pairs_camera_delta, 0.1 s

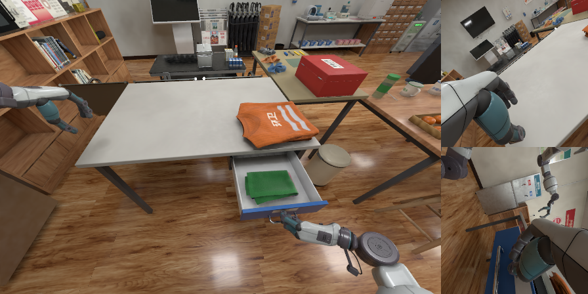R 277 293 611, -32 -7 94, -93 -16 -33, 5, tips 21 45 153, 30 71 154, 6 70 153. L -508 -93 528, 2 55 83, -12 83 -55, 53, tips 21 -21 154, 30 -95 155, 6 -95 154. Base. Head -6 49. Camera 1348, 0 -66 -75

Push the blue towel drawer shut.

R: position x=-1 y=-18 z=+16 rotation rx=+0.5 ry=+0.3 rz=+0.4 grip=+1 thumb thumb_x=+0 thumb_y=+0 thumb_z=+0 index index_x=+0 index_y=+0 index_z=+0 middle middle_x=+0 middle_y=+2 middle_z=+1 | L: position x=+0 y=-1 z=+2 rotation rx=-0.1 ry=+0.0 rz=+0.0 grip=-1 thumb thumb_x=+0 thumb_y=+0 thumb_z=+0 index index_x=+0 index_y=-1 index_z=-1 middle middle_x=+0 middle_y=+0 middle_z=+0 | base forward=+0 left=+0 turn_left=+0.0 | head pan=+0.0 tilt=+0.1
